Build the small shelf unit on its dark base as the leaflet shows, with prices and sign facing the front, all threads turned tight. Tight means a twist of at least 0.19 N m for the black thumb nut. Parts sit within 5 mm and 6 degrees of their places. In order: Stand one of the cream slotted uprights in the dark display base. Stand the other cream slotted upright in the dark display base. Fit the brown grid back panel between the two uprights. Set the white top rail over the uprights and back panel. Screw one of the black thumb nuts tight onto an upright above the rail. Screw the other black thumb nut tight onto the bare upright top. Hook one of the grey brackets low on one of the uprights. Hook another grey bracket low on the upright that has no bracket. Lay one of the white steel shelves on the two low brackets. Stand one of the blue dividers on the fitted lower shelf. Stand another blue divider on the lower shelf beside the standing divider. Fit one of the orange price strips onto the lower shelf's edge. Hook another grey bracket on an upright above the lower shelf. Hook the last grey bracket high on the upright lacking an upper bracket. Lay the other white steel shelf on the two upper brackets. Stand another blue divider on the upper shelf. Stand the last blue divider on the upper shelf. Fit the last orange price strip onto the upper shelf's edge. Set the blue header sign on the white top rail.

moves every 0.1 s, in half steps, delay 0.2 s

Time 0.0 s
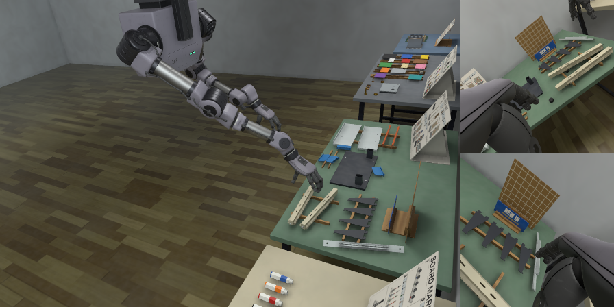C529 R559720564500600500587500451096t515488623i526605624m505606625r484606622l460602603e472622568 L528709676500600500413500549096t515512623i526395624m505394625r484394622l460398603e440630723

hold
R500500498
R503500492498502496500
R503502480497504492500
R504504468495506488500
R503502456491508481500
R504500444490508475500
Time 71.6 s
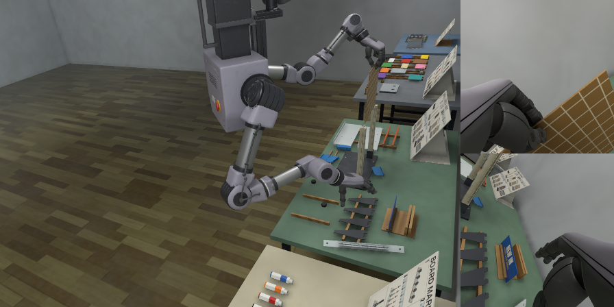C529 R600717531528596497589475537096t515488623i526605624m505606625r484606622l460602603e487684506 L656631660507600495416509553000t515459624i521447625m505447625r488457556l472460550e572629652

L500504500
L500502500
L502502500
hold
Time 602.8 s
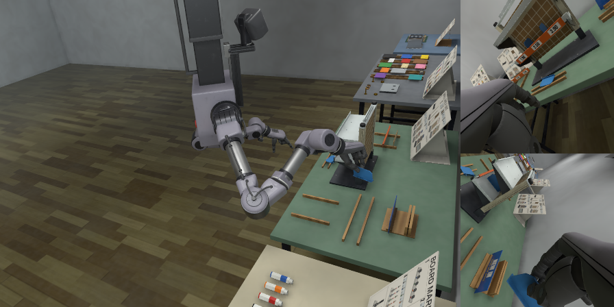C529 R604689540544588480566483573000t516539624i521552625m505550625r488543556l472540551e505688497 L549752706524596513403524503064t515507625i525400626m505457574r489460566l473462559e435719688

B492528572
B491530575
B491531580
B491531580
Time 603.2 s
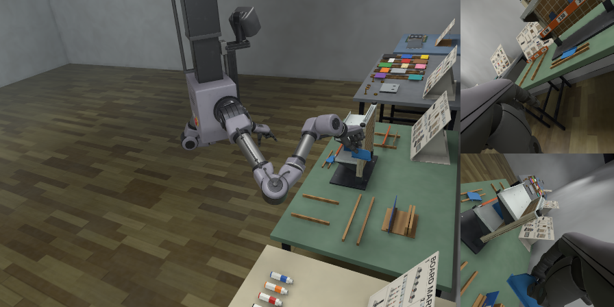C529 R613689577547588489552483584000t516539623i521552625m505550625r488543556l472540551e524688516 L528752730521596517404524484064t515507625i525400626m505457574r489460566l473462559e419719691

B491531581
B491529575
B491528571
B492525564
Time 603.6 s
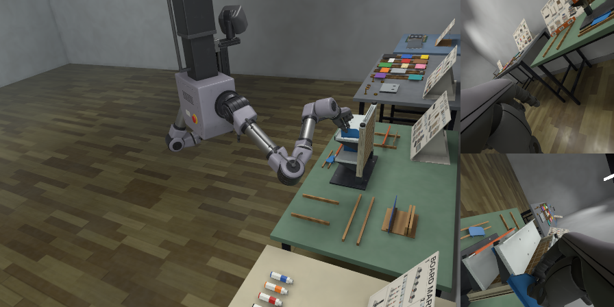C529 R614689625548588500530483594000t516539623i521552625m505550625r488543556l472540551e542688545 L495752753517596522411524462064t515507625i525400626m505457574r489460566l473462559e398719690

B494522557
B495518549
B496515539
B497511527
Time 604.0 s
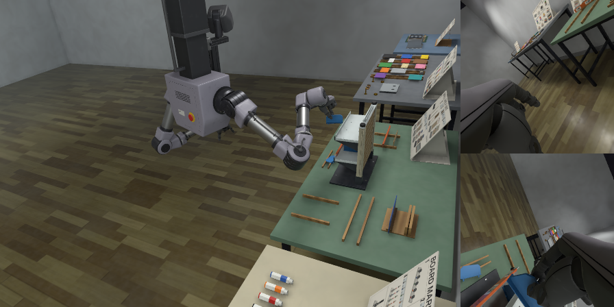C529 R606689663547588509512483598000t516539623i521552625m505550625r488543556l472540551e551688571 L465752766512596525420524446064t515507625i525400626m505457574r489460566l473462559e382719685

B499506515
hold
hold
hold
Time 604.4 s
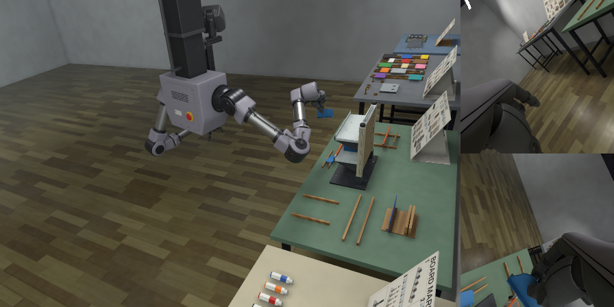C529 R600689680546588513503483599000t516539623i521552625m505550625r488543556l472540551e553688583 L450752770510596526425524439064t515507625i525400626m505457574r489460566l473462559e375719682

hold
hold
hold
hold
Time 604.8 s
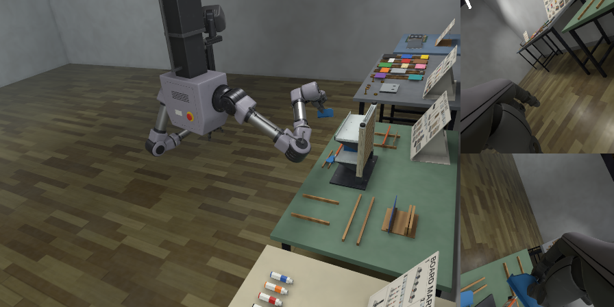C529 R600689680546588514503483599000t516539623i521552625m505550625r488543556l472540551e553688582 L451752770510596526425524439064t515507625i525400626m505457574r489460566l473462559e375719682

R517500493498504502500
R535498486498510504500
R556498476496516504500
R570500467492520505500
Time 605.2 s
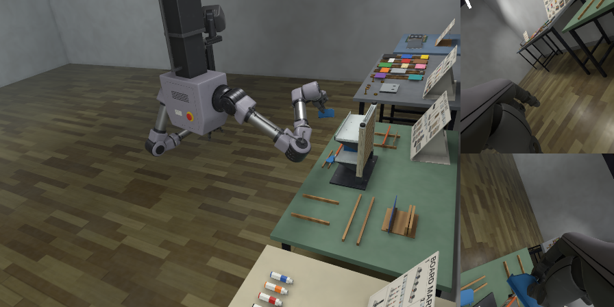C529 R602689679546588512505484599000t516539623i521552625m505550625r488543556l472540551e553688583 L450752770510596526425524439064t515507625i525400626m505457574r489460566l473462559e375719682

R579504457490524505500
R582510452490526505500t503529486
R576518451490526503500
R563524456492522503500
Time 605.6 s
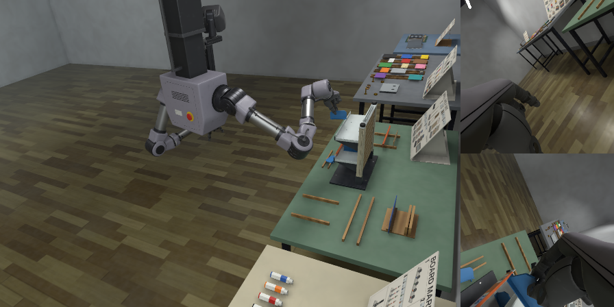C529 R617689671543590500521490597000t515539623i521552625m505550625r488543556l472540551e556686585 L451752770510596526425524439064t515507625i525400626m505457574r489460566l473462559e375719682

R544528469494518502500
R530526478496514500500
R515518489
R504506496498502500500
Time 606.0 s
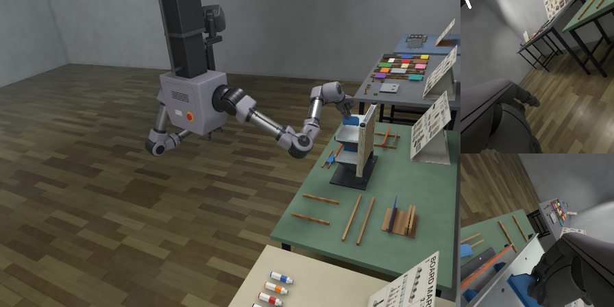C529 R629694662540591489535496593000t515539623i521552625m505550625r488543556l472540551e557688589 L451752770510596526425524439064t515507625i525400626m505457574r489460566l473462559e375719682

hold
hold
R500504500
R502506498
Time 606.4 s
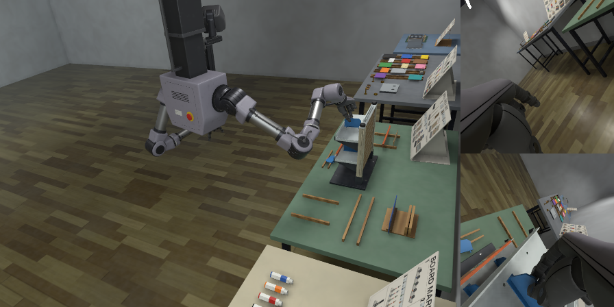C529 R630696661539591488537497593000t515539623i521552625m505550625r488543556l472540551e557689590 L451752770510596526425524439064t515507625i525400626m505457574r489460566l473462559e375719682

R502510498
R502512498
R502512500500502500500
R500512500
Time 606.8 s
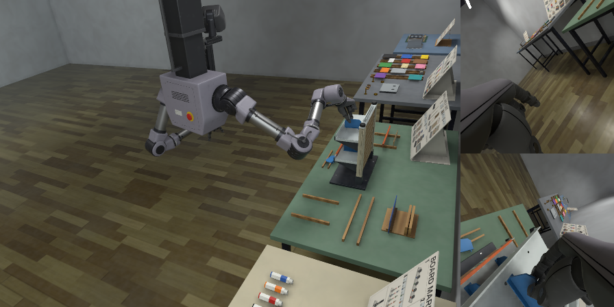C529 R631697661540591487537497593000t515539623i521552625m505550625r488543556l472540551e556689590 L451752770510596526425524439064t515507625i525400626m505457574r489460566l473462559e375719682

R500512500
R500510500
R500508500
R500506500
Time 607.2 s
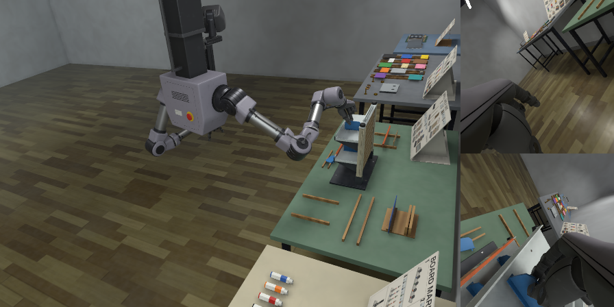C529 R631700661539591487538497592000t515539623i521552625m505550625r488543556l472540551e555691590 L451752770510596526425524439064t515507625i525400626m505457574r489460566l473462559e375719682

hold
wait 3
R500502498
hold
hold
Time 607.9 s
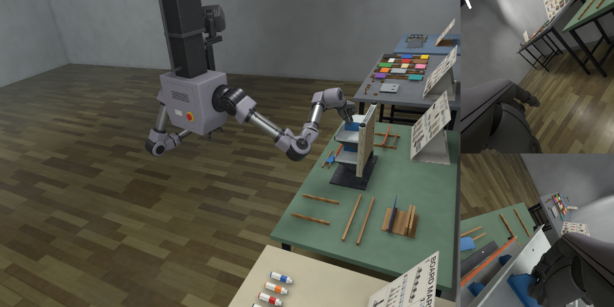C529 R631701661539591487538497592000t515539623i521552625m505550625r488543556l472540551e555691590 L451752770510596526425524439064t515507625i525400626m505457574r489460566l473462559e375719682

hold
Rt502515494i499492497m500493496
Rt501500500i500499500m500499500
Rt500499500i500501500m500501500
hold
Rt500500499i500501499m500501499
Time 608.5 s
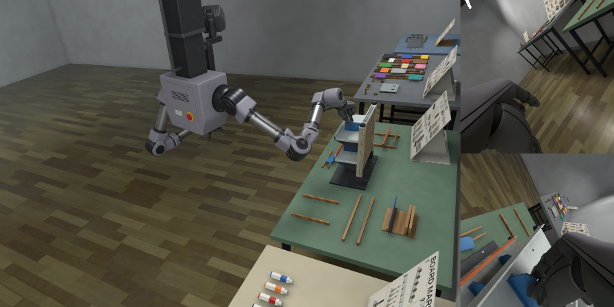C529 R631701660539591487538497592000t515538624i521553626m505551626r488543556l472540551e555691589 L451752770510596526425524439064t515507625i525400626m505457574r489460566l473462559e375719682

Rt500499500m500501500
Rt500496500i500505500m500505500
Rt500491500i501511500m500511500r500498505l500499504
Rt500491500m500511500r500499505l501497505
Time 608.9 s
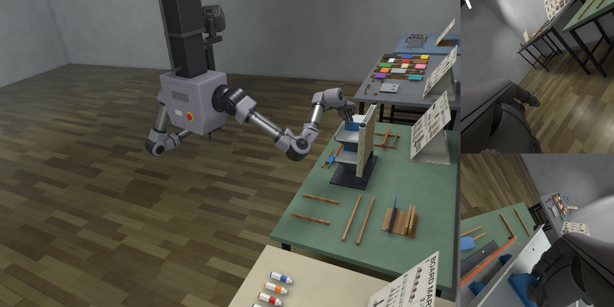C529 R631701660539591487538497592002t515536624i521554625m505553625r488543556l472540551e555691589 L451752770510596526425524439064t515507625i525400626m505457574r489460566l473462559e375719682

Rt500495500m500507500r500499505l501498506
Rt500500501i500501500r500499505l500499505
Rr500499505
R498496500r500499504
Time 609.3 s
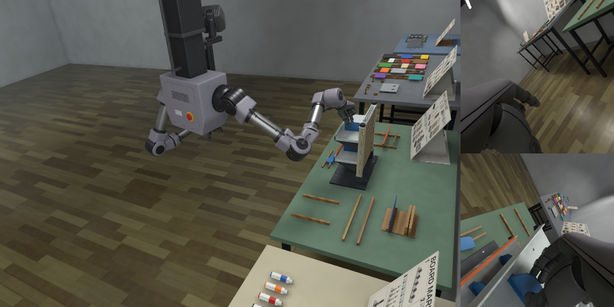C529 R631701660539591487538497592021t515528624i522565625m505564625r488542561l473538557e555691589 L451752770510596526425524439064t515507625i525400626m505457574r489460566l473462559e375719682

R496492502l500500501
R494484502
R490474503
R488470503
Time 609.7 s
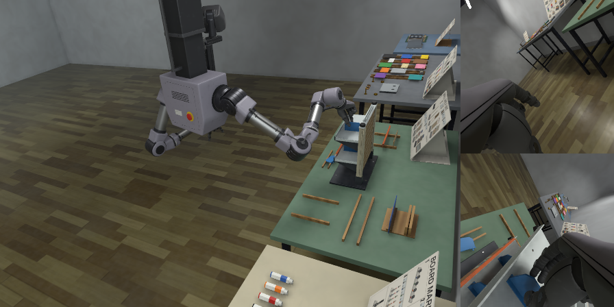C529 R630700661539591487538497592020t515529625i522564625m505564625r489540566l473538559e555691589 L451752770510596526425524439064t515507625i525400626m505457574r489460566l473462559e375719682

R488474505
R492482503
hold
hold
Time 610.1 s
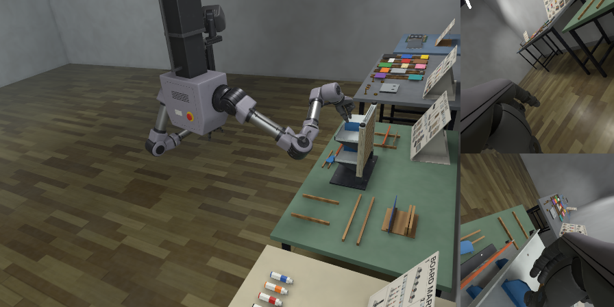C529 R628694661540591487538497592020t515529625i522564625m505564625r489540566l473538559e556689589 L451752770510596526425524439064t515507625i525400626m505457574r489460566l473462559e375719682

hold
Rt499499500i500503501m500499500
Rt499490502i501512503m500493496
Rt499476502i502524503m500482477
Rt500468500i503533499m500480461
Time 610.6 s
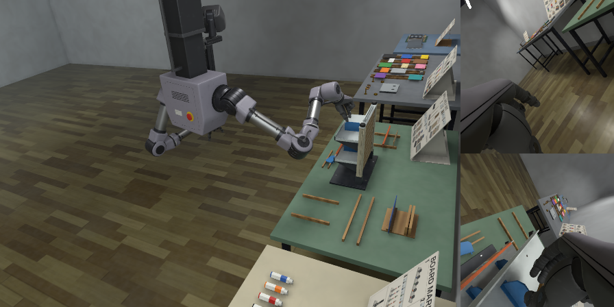C529 R628694661539591487538497592021t515529625i522566625m505564625r489540566l473538559e557688589 L451752770510596526425524439064t515507625i525400626m505457574r489460566l473462559e375719682

Rt501469497i503527497m500489459
Ri502516497m500497477
Rm500499491
Rm500500495
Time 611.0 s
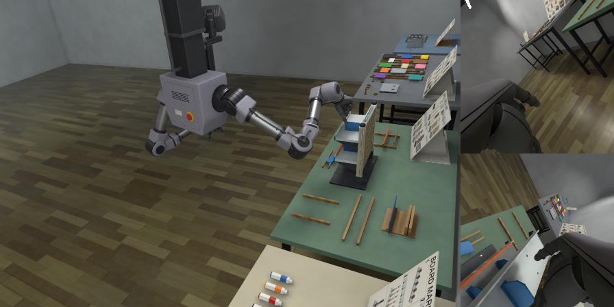C529 R628694661539591487538497592063t515494625i526602626m505543581r489540566l473538559e557688589 L451752770510596526425524439064t515507625i525400626m505457574r489460566l473462559e375719682

hold
R492500505t500504501i500497501m500501498
R477500516500504500500i500495501
R462510531502506502500t500505501i500498500
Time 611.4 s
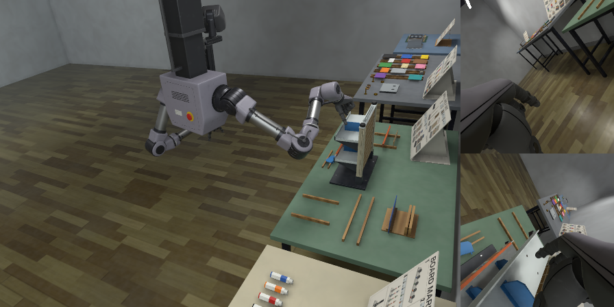C529 R628694661539591487538497592070t515488623i526605625m505543574r489540566l473538559e557688589 L451752770510596526425524439064t515507625i525400626m505457574r489460566l473462559e375719682

R451524543504510502500t500507502i500496501m500500499r500500499l500500499
R448544551506512502500t499500500i500499500m500501500r500500501l500499500
R452564555506514502500t500498500i500499500m500501500l500500501
R462580554506514502500m500500501r500500501l500500501
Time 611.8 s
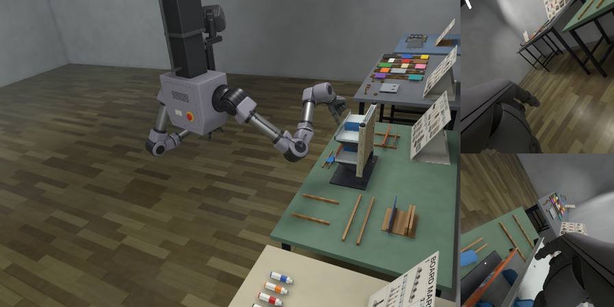C529 R619697669538592487543495590061t515495625i525600626m505543574r489540565l473538559e553697597 L451752770510596526425524439064t515507625i525400626m505457574r489460566l473462559e375719682

R474590552504516502500
R487596547502518502500
R495598546502520502500
R503604544500520500500m500500499
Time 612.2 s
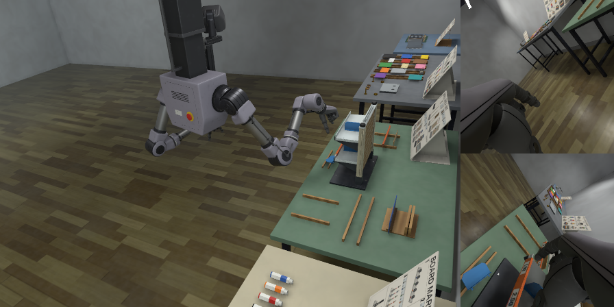C529 R612715680534593487553492584064t515493624i525599626m505544575r489540567l473537560e538715618 L450752770509596526425524439064t515507625i525400626m505457574r489460566l473462559e375719682

R509604541498520500500
R515604537498522502500
R522604534500522502500
R524600528500520500500
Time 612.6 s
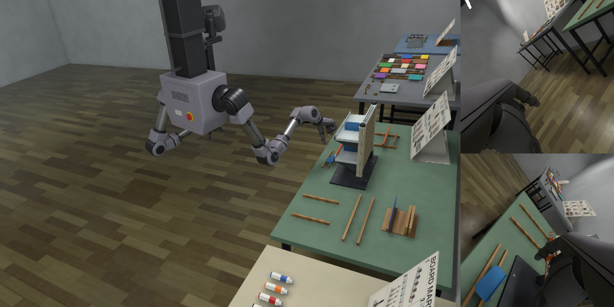C529 R613736689531593482565494576064t515492624i525600626m505544574r489540567l473537560e525722633 L450752770509596526425524439064t515507625i525400626m505457574r489460566l473462559e375719682

R524596524500520500500
R523582518500516502500
R519560511500512500500
R516536503500508500500
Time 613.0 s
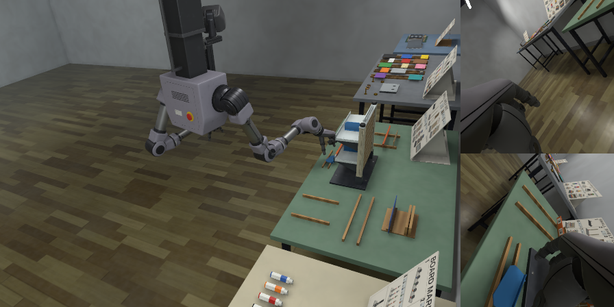C529 R617757695526594477576495565064t515492624i525600626m505544574r489540567l473537560e522721642 L450752770510596526425524439064t515507625i525400626m505457574r489460566l473462559e375719682

R508516501
hold
hold
hold
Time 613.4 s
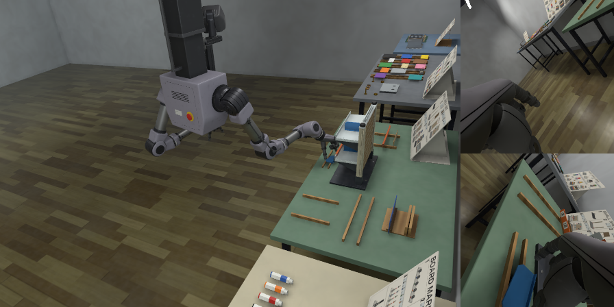C529 R619764696524594476579496562064t515492624i525600626m505544574r489540567l473537560e523720646 L451752770510596526425524439064t515507625i525400626m505457574r489460566l473462559e375719682

hold
R502504498500502500500
R504510496
R504514496
R506516496
R506518494502500498500
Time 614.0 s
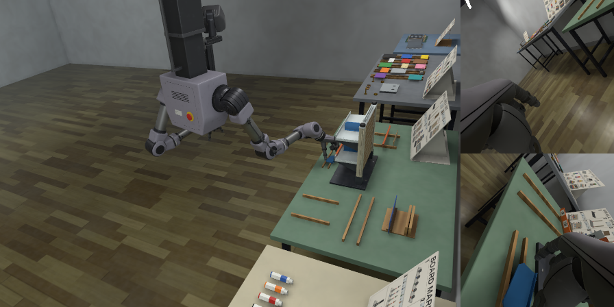C529 R620765695524594475579496561064t515492624i525600626m505544574r489540567l473537560e524720645 L451752770510596526425524439064t515507625i525400626m505457574r489460566l473462559e375719682

R506520494
R504518494
R504514496
R502510498
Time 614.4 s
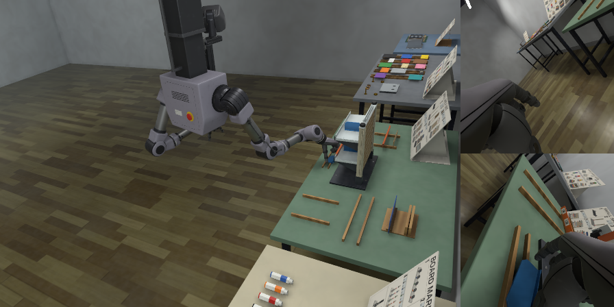C529 R621769694524594476579495561064t515492624i525600626m505544574r489540567l473537560e524720645 L451752770510596526425524439064t515507625i525400626m505457574r489460566l473462559e375719682

R502508498
hold
R500502500
Rt500501500i500498500
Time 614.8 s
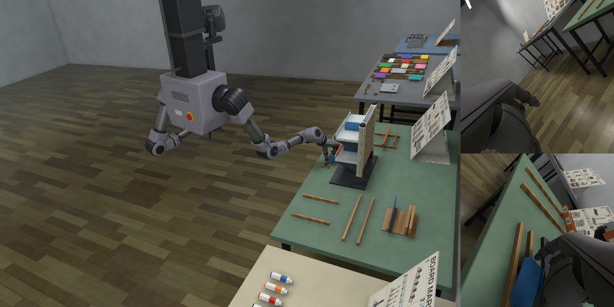C529 R622771693525594476579495561064t515492624i525600626m505544574r489540567l473537560e525719645 L451752770510596526425524439064t515507625i525400626m505457574r489460566l473462559e375719682

Rt500504500i500495500
R500500500t500504500i500495500
Rt500504500i500495500
Rt500504500i500495500
Rt500504500i500495500
Rt500504500i500495500
Rr500500499l500500499
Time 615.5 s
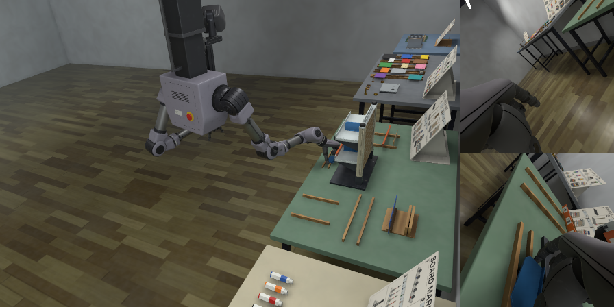C529 R622771694525594476579495561054t515498625i525592626m505544574r489540567l473537560e525719645 L451752770510596526425524439064t515507625i525400626m505457574r489460566l473462559e375719682

Rt500512501i499488500m500500497r500500497l500500498
Rt501521501i499481500l500500497
Rt501522501i499480500m500500497r500500497
Rt502523500i498478499m500500497r500500497l500500497
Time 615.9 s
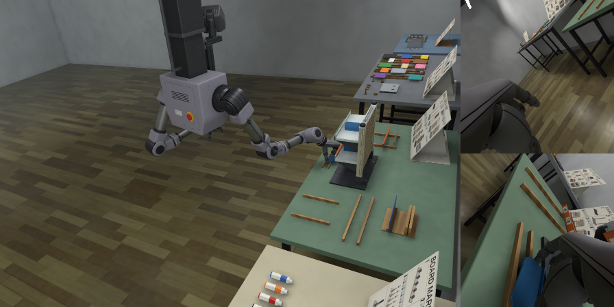C529 R622771694525594476579495561052t515499624i524590625m505544573r489540565l473537559e525719645 L451752770510596526425524439064t515507625i525400626m505457574r489460566l473462559e375719682

Rm500500497r500500497
R500496500m500500497r500500497l500500498
R500492500m500500497r500500497l500500498
R500484500
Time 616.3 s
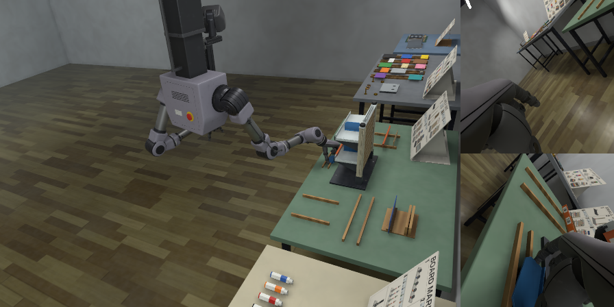C529 R622771694525594476579495561050t514501625i524590626m505544569r489540561l473537555e525719645 L451752770510596526425524439064t515507625i525400626m505457574r489460566l473462559e375719682

R500476500t503521500m500500497r500501497l500501498
R500474500
R500478500
R500488500t504521500m500501498r500501499l500501499
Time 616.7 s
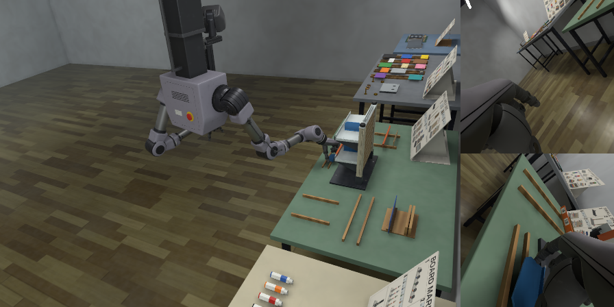C529 R622768694525594476579495561050t514501625i524590626m505544566r488541558l473538553e525719644 L451752770510596526425524439064t515507625i525400626m505457574r489460566l473462559e375719682

R500496500
hold
Rr500501500l500501499
R498498498500500502500
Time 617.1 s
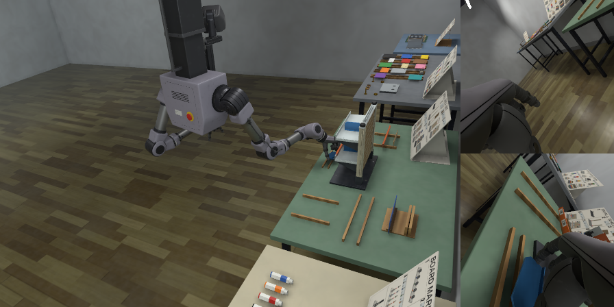C529 R622765694525594476579495561051t515501625i524590626m505545563r488542556l473539552e525719644 L451752770510596526425524439064t515507625i525400626m505457574r489460566l473462559e375719682

R487490491502500506500
R471482482503498512500
R454470469505494520500
R443458458506490524500
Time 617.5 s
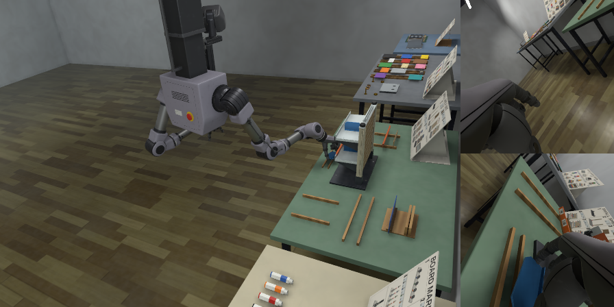C529 R621764693523594477579496561051t515501625i524590626m505545563r488543556l472540551e524720643 L451752770510596526425524439064t515507625i525400626m505457574r489460566l473462559e375719682

R435448451506488528500
R427444449506486530500
R421446458506486530500
R414452470506488528500
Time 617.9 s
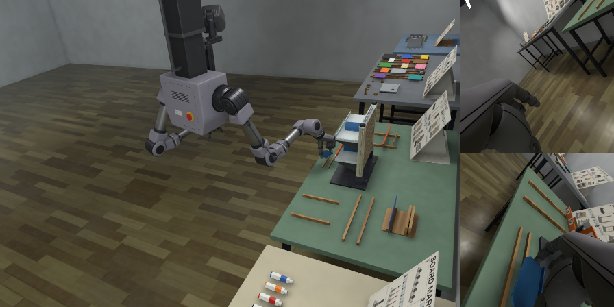C529 R608756685509598482575506566051t515501625i524590626m505545563r488543556l472540551e522723632 L450752770510596526425524439064t515507625i525400626m505457574r489460566l473462559e375719682

R411460484508490525500
R412468492507490521500
R430480499505492514500
R448486500503494510500
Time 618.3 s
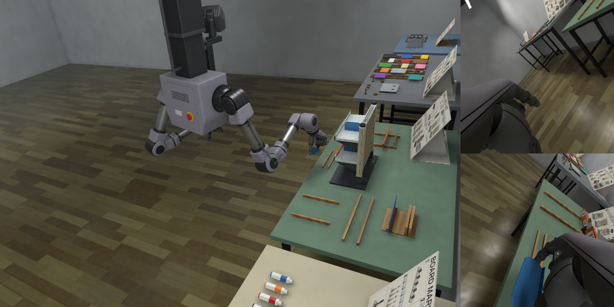C529 R590746679492599487567515573051t515501625i524590626m505545563r488543556l472540551e521724618 L451752770510596526425524439064t515507625i525400626m505457574r489460566l473462559e375719682

R472494502
R492498501502500504500
hold
hold
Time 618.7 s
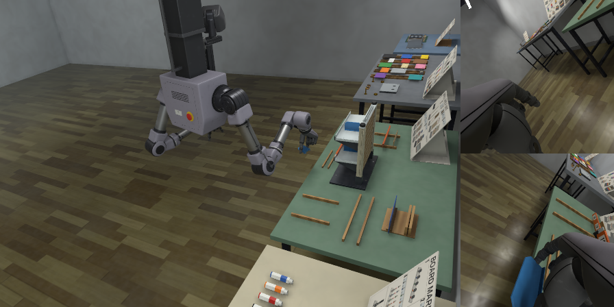C529 R578743679486598489562518576051t515501625i524590626m505545563r488543556l472540551e517725616 L450752770510596526425524439064t515507625i525400626m505457574r489460566l473462559e375719682

B500500499
B500497494
B499492484
B498486472
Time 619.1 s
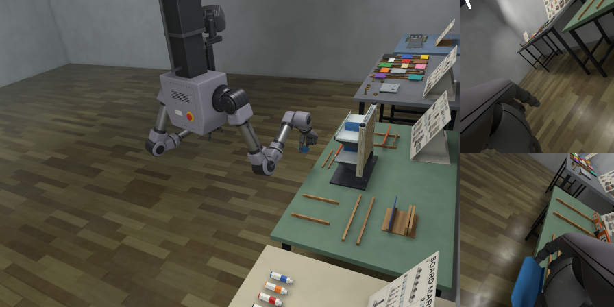C529 R578743679485598489563518576051t515501625i524590626m505545563r488543556l472540551e518725615 L451752770510596526425524439064t515507625i525400626m505457574r489460566l473462559e375719682

B497480461
B496475450
B495470440
B495467434
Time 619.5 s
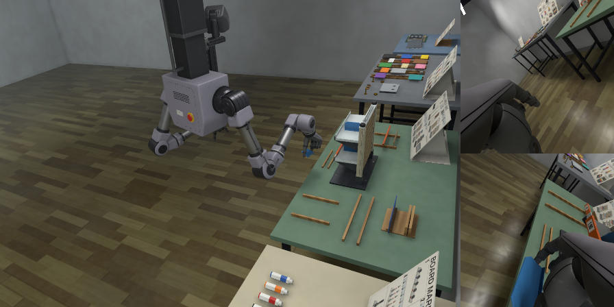C529 R583743665484598491568518571051t515501625i524590626m505545563r488543556l472540551e518725606 L462752765511596525420524444064t515507625i525400626m505457574r489460566l473462559e381719683

R498500498 B494464428
B493462423
B493461421
B493461421
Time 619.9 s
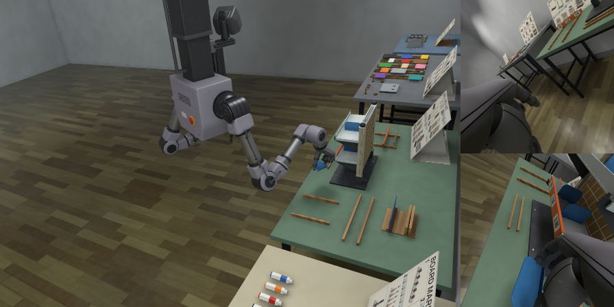C529 R590743626482598494580518557051t515501625i524590626m505545563r488543556l472540551e515725581 L491752748516596522411524461064t515507625i525400626m505457574r489460566l473462559e395719683

B493461419
B494462423
B494465428
B495468435
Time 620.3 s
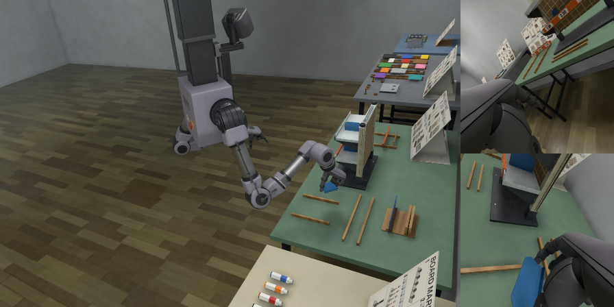C529 R589743579481598498591518536051t515501625i524590626m505545563r488543556l472540551e505725552 L521752720521596518404524483064t515507625i525400626m505457574r489460566l473462559e413719679

B495472443
B496476453
B497481462
B499487473
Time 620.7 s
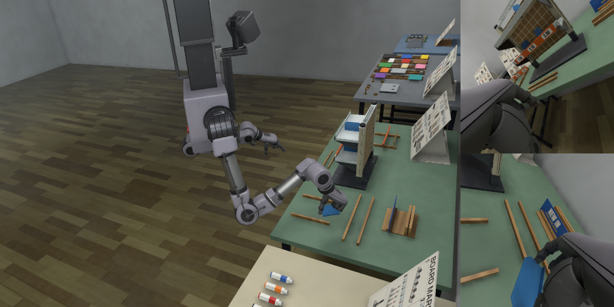C529 R580743540481598502597518518051t515501625i524590626m505545563r488543556l472540551e492725530 L540753692524596514403524501064t515507625i525400626m505457574r489460566l473462559e426719673

B499493484
hold
hold
hold
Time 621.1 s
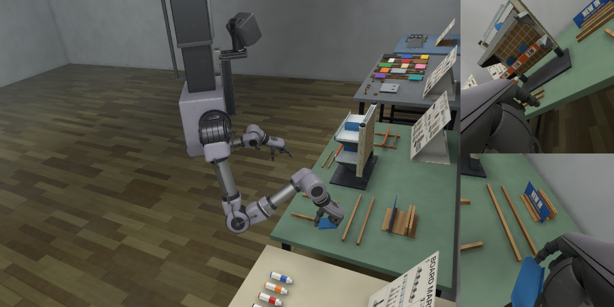C529 R573743523482598504598518509051t515501625i524590626m505545563r488543556l472540551e485725522 L547753678525596511403524510064t515507625i525400626m505457574r489460566l473462559e432719670

hold
hold
hold
hold
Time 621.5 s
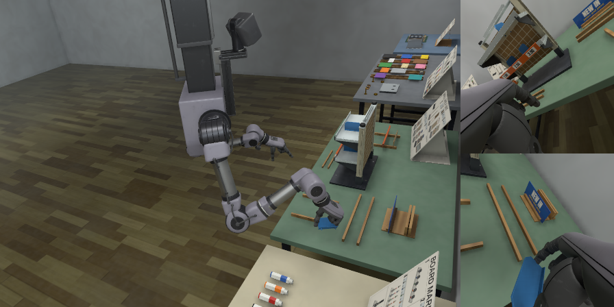C529 R573743524482598503598518509051t515501625i524590626m505545563r488543556l472540551e485725522 L547752679525596511403524510064t515507625i525400626m505457574r489460566l473462559e432719670

hold
Lt500501500i500499500m500500504
Lt500502499i500497499m500496520
Lt500504499i500496498m500475542
Lt500504499i501495498m500451545
